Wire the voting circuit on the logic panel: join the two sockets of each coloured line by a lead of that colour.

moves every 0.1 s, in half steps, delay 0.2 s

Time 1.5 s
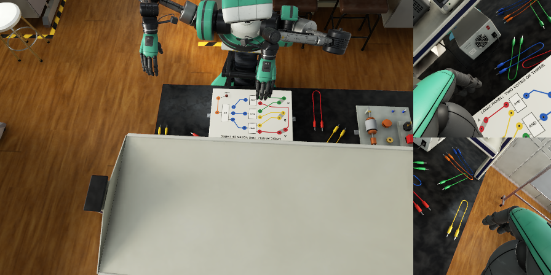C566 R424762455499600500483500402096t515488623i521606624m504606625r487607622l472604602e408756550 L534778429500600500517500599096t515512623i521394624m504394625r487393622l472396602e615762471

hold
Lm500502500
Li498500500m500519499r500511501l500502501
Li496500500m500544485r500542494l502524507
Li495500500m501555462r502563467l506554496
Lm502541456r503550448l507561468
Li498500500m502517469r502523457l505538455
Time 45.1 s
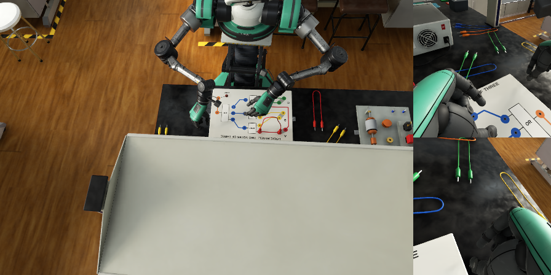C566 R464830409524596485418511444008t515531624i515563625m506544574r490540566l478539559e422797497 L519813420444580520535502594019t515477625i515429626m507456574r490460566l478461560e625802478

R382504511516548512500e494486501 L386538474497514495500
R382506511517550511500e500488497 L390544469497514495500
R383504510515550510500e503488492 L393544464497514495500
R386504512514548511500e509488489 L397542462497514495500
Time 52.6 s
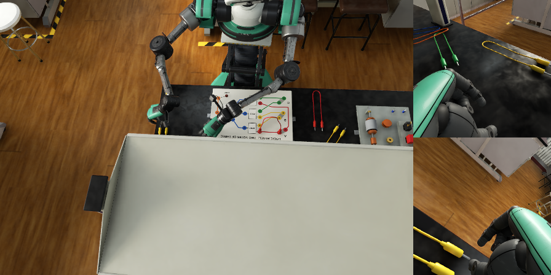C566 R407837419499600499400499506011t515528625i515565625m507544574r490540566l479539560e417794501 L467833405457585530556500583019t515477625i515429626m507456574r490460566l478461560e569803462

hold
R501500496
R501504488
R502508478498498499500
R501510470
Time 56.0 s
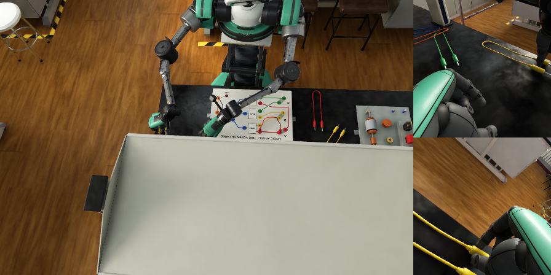C566 R407843411500600499400500504000t515537624i516558626m507544568r490540560l479540555e423795495 L467834405457585530556500583019t515477625i515429626m507456574r490460566l478461560e569803462

R510436510494488498500
R513424516492480497500m500501498r500501498l500501498
R517408521491474495500
R521396525489470494500e461466540
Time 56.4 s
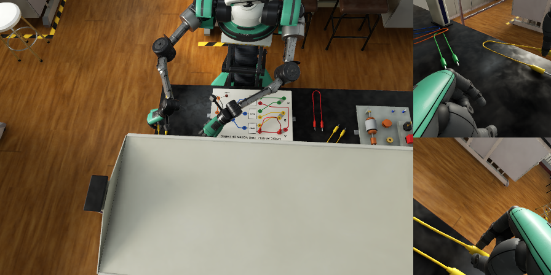C566 R408833411501600497400501499000t515537624i516558626m507544564r490541558l479541552e420792497 L467834405457585530556500583019t515477625i515429626m507456574r490460566l478461560e569803462

R523390526489468494500m500500499r499502499e463462540
R523388526489468494500e470464535
R521390525489468494500e476470530
R523388523489468494500e482470526
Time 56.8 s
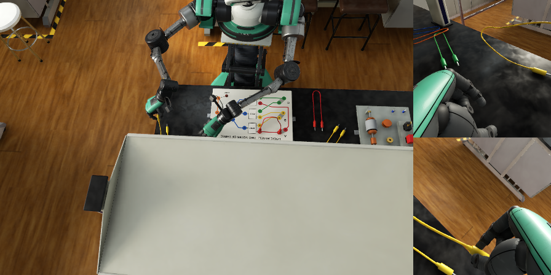C566 R412813416506599489402503478000t515537624i516558626m507545563r490542556l478541551e412786506 L467833405457585530556500583019t515477625i515429626m507456574r490460566l478461560e569803462

R523390523489468494500e487470520
R523390526489468494500e490470515
R521390525488468493500e494470511
R523390523488468493500e497470510
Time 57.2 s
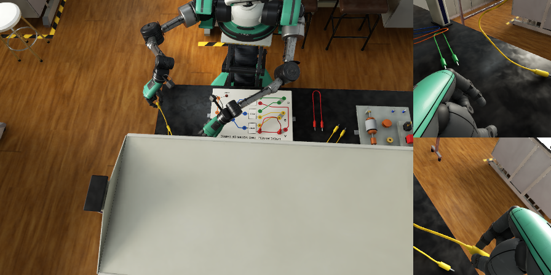C566 R418790421512598484410504456000t515537624i516558626m507545563r490543556l478541551e408779511 L467834405457585530556500583019t515477625i515429626m507456574r490460566l478461560e569803462

R523390523489468494500
R523388523489468494500
R523392523489468494500 L502502501
R523396523488468493500
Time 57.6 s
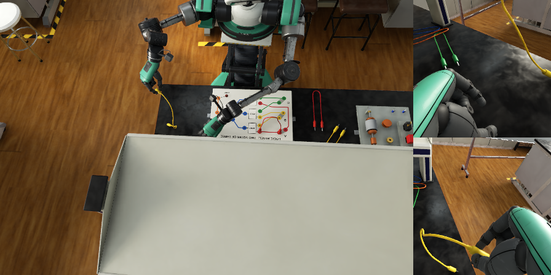C566 R423766426520596479423503436000t515537624i516558626m507545563r490543556l478541551e407773513 L467833405457585530556500583019t515477625i515429626m507456574r490460566l478461560e569803462

R518436519491474495500
R512488514492484497500
R505526507497492498500
R502536501
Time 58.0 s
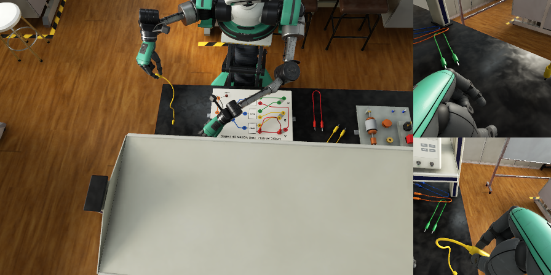C566 R428747430529593478439500421000t515537624i516558626m507545563r490543556l478541551e409767512 L467833405457585530556500583019t515477625i515429626m507456574r490460566l478461560e569803462

R500524500
R500510500
hold
hold
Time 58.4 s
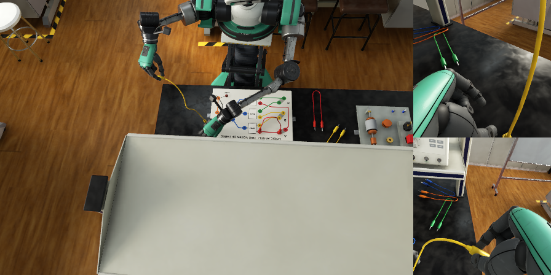C566 R428752431530593477442499419000t515537624i516558626m507545563r490543556l478541551e406771515 L467834405457585530556500583019t515477625i515429626m507456574r490460566l478461560e569803462

hold
hold
hold
hold
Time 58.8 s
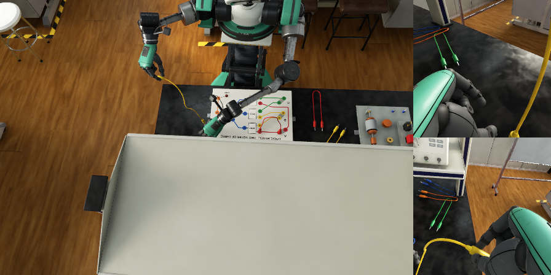C566 R428752431530593477442499419000t515537624i516558626m507545563r490543556l478541551e406771515 L467834405457585530556500583019t515477625i515429626m507456574r490460566l478461560e569803462

hold
Rt503518494
hold
hold
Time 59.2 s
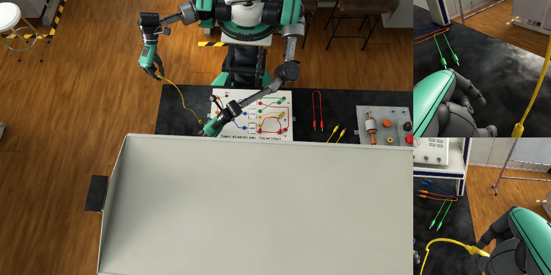C566 R428753431530593477442499419000t515537624i516558626m507545563r490543556l478541551e406771515 L467834405457585530556500583019t515477625i515429626m507456574r490460566l478461560e569803462

hold
hold
hold
hold
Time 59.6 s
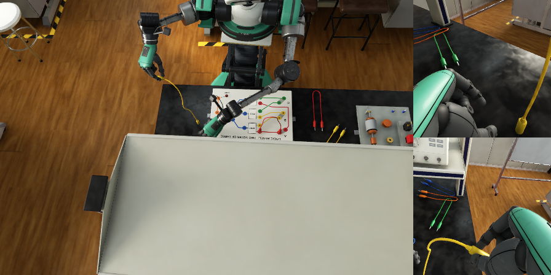C566 R428753431530593477442499419000t515537625i516558626m507545563r490543556l478541551e406771515 L467834405457585530556500583019t515477625i515429626m507456574r490460566l478461560e569803462

hold
hold
hold
hold
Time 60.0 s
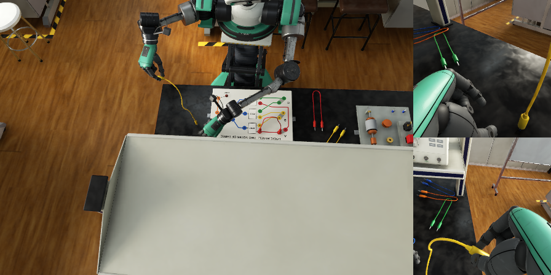C566 R428753431530593477442499419000t515537625i516558626m507545563r490543556l478541551e406771515 L467834405457585530556500583019t515477625i515429626m507456574r490460566l478461560e569803462

hold
hold
hold
hold
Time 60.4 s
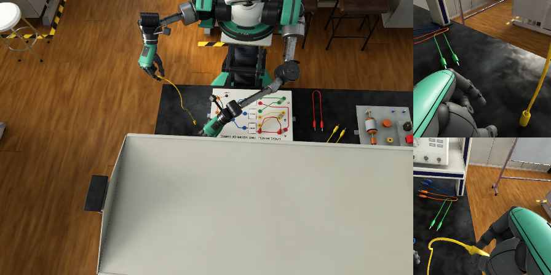C566 R428753431530593477442499419000t515537625i516558626m507545563r490543556l478541551e406771515 L467834405457585530556500583019t515477625i515429626m507456574r490460566l478461560e569803462

hold
hold
hold
hold
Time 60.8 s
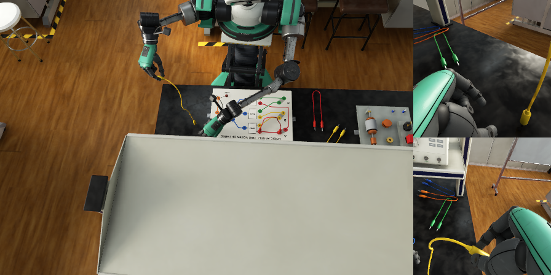C566 R428753431530593477442499419000t515537625i516558626m507545563r490543556l478541551e406771515 L467834405457585530556500583019t515477625i515429626m507456574r490460566l478461560e569803462

L494504511
L487508520503500500500
L478516531505500497500
L473518537504500495500
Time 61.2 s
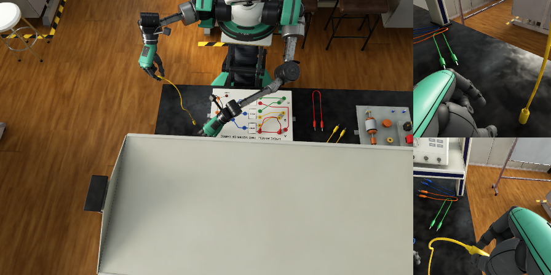C566 R428753431530593477442499419000t515537625i516558626m507545563r490543556l478541551e406771515 L467834407457585530556500583019t515477625i515429626m507456574r490460566l478461560e569803462

L469514539
L468508534501500498500
L471504528
L474502520
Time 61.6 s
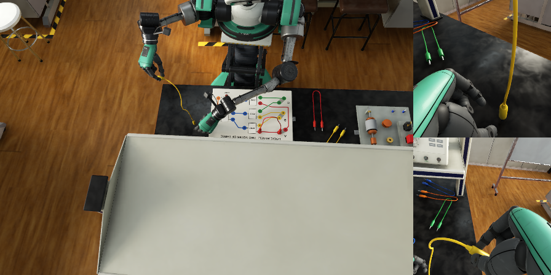C566 R428753431530593477442499419000t515537625i516558626m507545563r490543556l478541551e406771515 L461837414459585532556496583019t515477625i515429626m507456574r490460566l478461560e566805463

L487500510
hold
L500498500
hold
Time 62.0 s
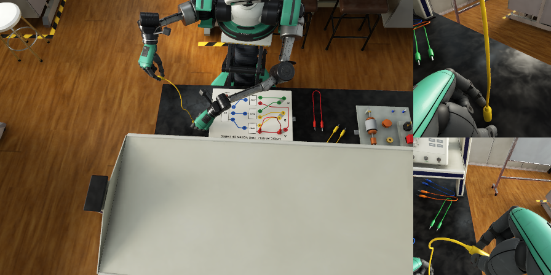C566 R428753431530593477442499419000t515537625i516558626m507545563r490543556l478541551e406771515 L457838417459585532556496583019t515477625i515429626m507456574r490460566l478461560e563805464

Lt500496500i500504500
L496498499t500494500i500506500
L490498500t500494500i500506500
Lt500495500i500506500
Lt500496500i501506500
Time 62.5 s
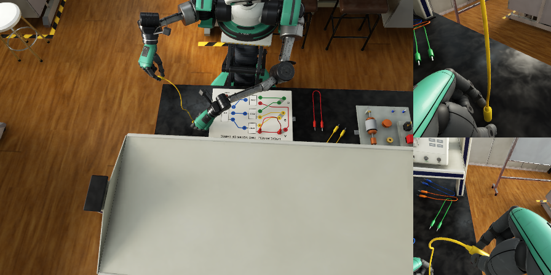C566 R428753431530593477442499419000t515537625i516558626m507545563r490543556l478541551e406771515 L456838417459585532556496583014t515474625i515432626m507456574r490460566l478461560e563805464

Lt500496500i501506500
Lt500495500i501506500
Lt499495500i500506500
Lt500499499i500503499
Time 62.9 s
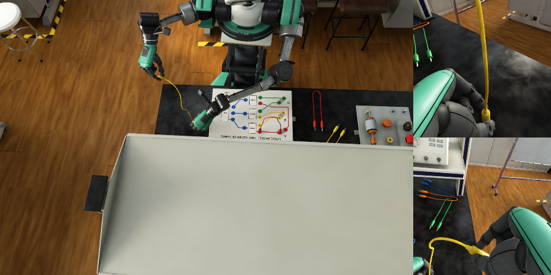C566 R428753431530593477442499419000t515537625i516558626m507545563r490543556l478541551e406771515 L455838417459585532556496583005t515468625i516440626m507456574r490460566l478461560e562805464

Lt500493498i501508497m500500499r500500499l501500499
Lt501486495i502513494m500500497r500500497l501500497
Lt502482493i503516493
Lt502482494m500500497r500500497l501500497
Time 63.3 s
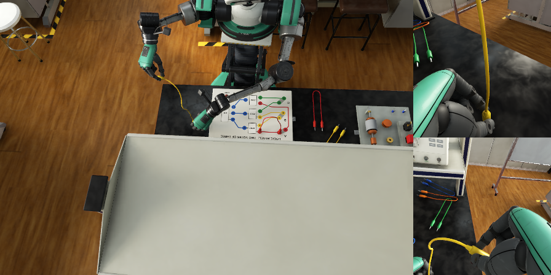C566 R428753431530593477442499419000t515537625i516558626m507545563r490543556l478541551e406771515 L455838417459585532556496583002t515467625i516443626m507456574r490460566l479461560e562805464

Li503516494m500500497r500500497l501499497
Lm500500497
Lm500500497r500500497l500500498
Lm500500497r500499497l500500498
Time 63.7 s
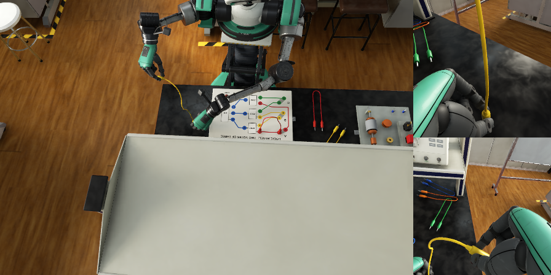C566 R428753431530593477442499419000t515537625i516558626m507545563r490543556l478541551e406771515 L455838417459585532556496583000t515465624i516443625m507456570r490460562l479461556e562805464

R500502500498498499500 L500496500
R498516496498496496500e492506514 L500486500i502517493m500500497r500499498l500499498
R495534491497492490500 L500470500
R488558483495486483500 L503452502498500496500
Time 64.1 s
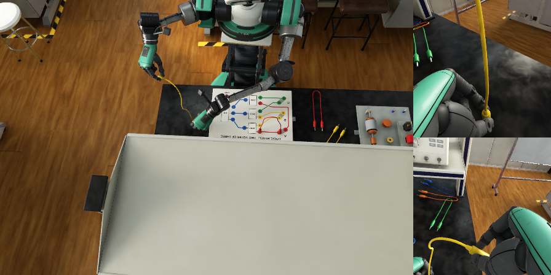C566 R428753431531592477442499418000t515537625i516558626m507545563r490543556l478541551e406772515 L455838417459585532556496583000t515465624i517443625m507456567r490459558l479460553e562805464

R485580478495480478500 L506434505495500493500m500499498r500499499l500499499
R481602472493478474500 L515418510491502488500e511452483
R484618469491474470500 L523406513490502484500
R486626469490474467500e488548544 L526396515486502482500r499499499
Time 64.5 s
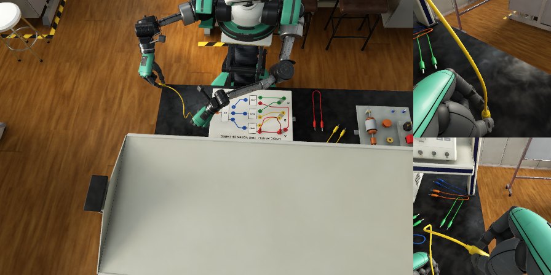C566 R427764427542588479450503413000t515537625i516558626m507545563r490543556l478541551e403778521 L456828417461587531556496583001t515465624i516443625m507456564r490459557l478459552e562801462

R491628473490474467500 L526392515485500480500
R498630480492474468500 L526392515485500480500
R509632489491474470500 L526394515485502480500
R523626503491474470500 L526394515485502480500
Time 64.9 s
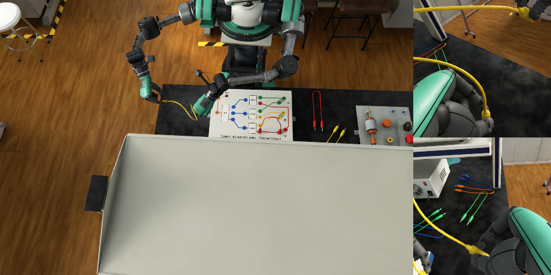C566 R425789421564575484469506405000t515537625i516558626m507545563r490543556l478541551e401788529 L461808420472593522556497583001t515465624i516443625m507455563r490458556l478459551e564788459

R540620521492476471500 L528392517485502480500e491420505
R554606538492476471500e506546528 L526394518485500480500
R566592549493478474500 L525400517485500480500
R563576550493480477500 L520412513488500483500
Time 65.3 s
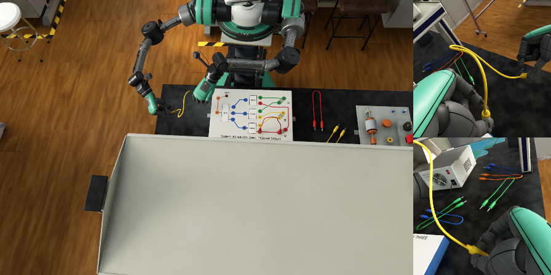C566 R430815422581559494489505401000t515537625i516558626m507545563r490543556l478541551e402800531 L467786422485598512556498583001t515465624i516443625m507455563r490458556l478459551e563773459

R557566545495484481500 L517428511490500487500
R544548532497488485500 L514448508493500489500e495454516
R531532522497490490500 L512462504495500493500e499456514
R516516512 L506478502e505472509
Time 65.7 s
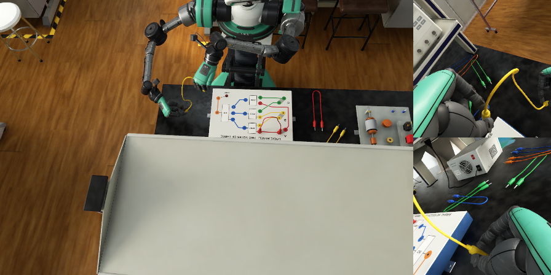C566 R443831431590544503504501400000t515537625i516558626m507545563r490543556l478541551e404809537 L472767425497600503556499583001t515465624i516443625m507455563r490458556l478459551e559760463

L503494500498500499500
hold
L500500500
hold
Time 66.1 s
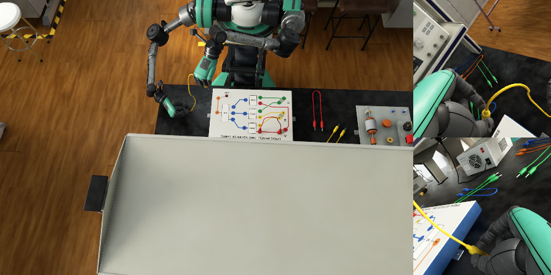C566 R447836435591540507508499400000t515537625i516558626m507545563r490543556l478541551e405812539 L474762426500600500556500583001t515465624i516443625m507455563r490458556l478459551e560753465

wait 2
Rt502514495i502487495
Rt501505499i501495499
Rt500499500i500501500
Rt500499500i500501500
Rt500498500i500502500
